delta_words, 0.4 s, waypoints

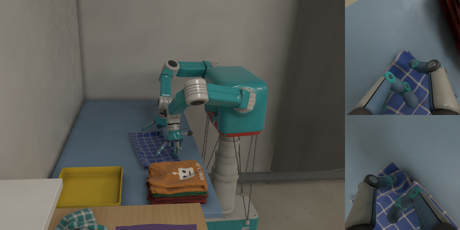R -42 751 1579, -12 92 38, 26 40 -88, 33, tips 0 -23 123, -17 0 79, 0 23 123, -98 0 106. L 49 760 1312, 12 91 -39, 28 -41 -87, 33, tips 0 23 123, -17 0 79, 0 -23 123, -98 0 106. Base. Camera 786, 2 38 92, 100 -4 0

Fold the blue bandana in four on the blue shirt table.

R left 22 up 112 near 9 tipnear 14 tipright 5 close 1t500500500i500500501m500500500r500500500 L left 16 up 115 away 49 tipaway 14 tipleft 5 open 1t500500499i500500500m500500500r500500500 B500500500
